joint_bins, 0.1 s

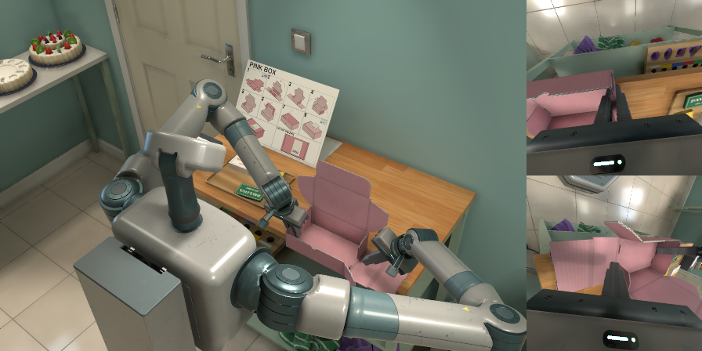R joints 71 61 -90 115 94 -44 48, 542 -192 47, 13 60 -79, 0 79 61, 0. L joints 98 18 -124 123 57 -67 116, 529 60 27, 35 0 -94, -1 100 0, 8. Torso joints 710. Base. Camera -467 -660 1301, 59 49 -64, 61 -79 -5

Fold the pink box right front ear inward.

124 136 129 132 136 126 118 0 128 128 128 128 128 128 128 9 128 128 128 128
